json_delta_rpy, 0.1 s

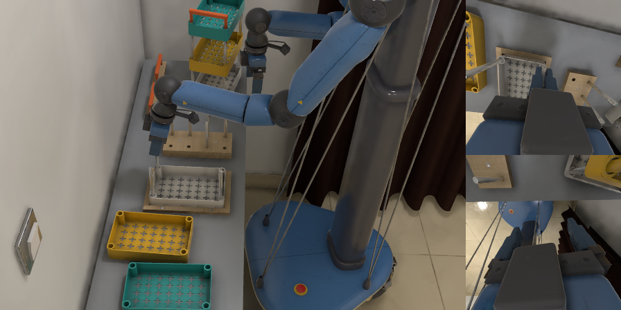R 227 -210 162, 0 0 -100, 0 -100 0, 94. L 548 7 115, 21 -3 -98, -16 -99 0, 9. Base. Camera 532 1215 1264, -12 -71 -70, -99 14 3

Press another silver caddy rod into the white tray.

{"left": {"grip": 0.00}}
